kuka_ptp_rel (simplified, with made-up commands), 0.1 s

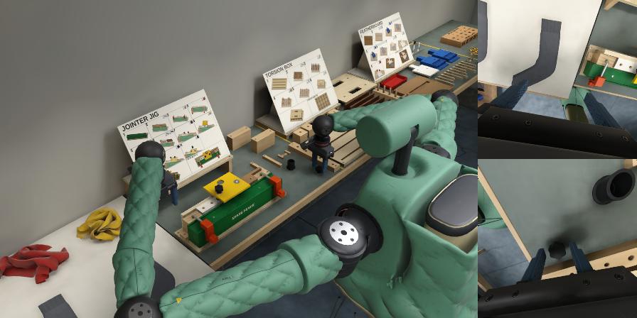R joints 79 73 -89 129 81 -84 -25, 575 -352 28, 0 1 -100, 99 -14 0, 47. L joints 104 77 -87 121 101 -103 44, 599 449 273, 0 0 -100, 0 -100 0, 110. Torso joints 631. Base. Camera -410 1044 1264, 60 -56 -58, -70 -72 -3

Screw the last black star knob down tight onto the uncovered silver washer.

; hold
